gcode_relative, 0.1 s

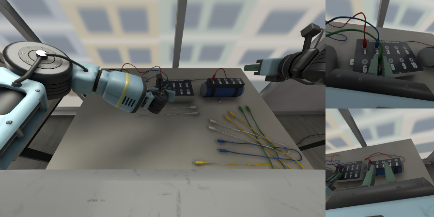R 563 -350 1054, 81 8 -57, 9 -100 0, 25. L 632 -25 875, 85 -23 -47, -26 -97 0, 12. Base. Head 0 54. Camera 184 0 1304, 59 0 -81, 0 -100 0

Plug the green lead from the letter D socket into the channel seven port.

T2 G91 G1 X0.1 Y0.1 Z1.0 A0.0 B0.0 C0.0 S0.0
